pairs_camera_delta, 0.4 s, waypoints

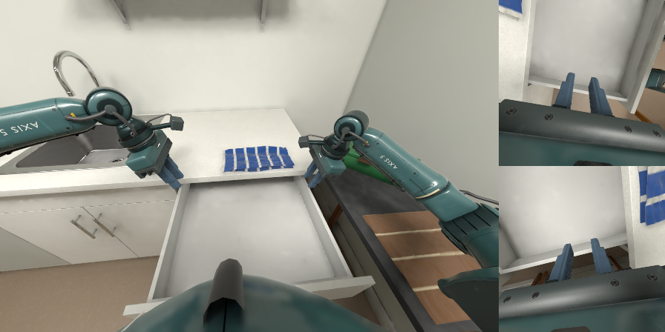R 199 44 544, -21 67 71, -9 -73 67, 30. L -192 36 439, 29 69 66, 10 66 -74, 24. Base. Head -6 41. Camera 1368, 0 -75 -66

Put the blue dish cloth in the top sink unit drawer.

R: position x=+0 y=+8 z=+7 | L: position x=+0 y=+8 z=+7 | base forward=+0 left=+0 turn_left=+0.0
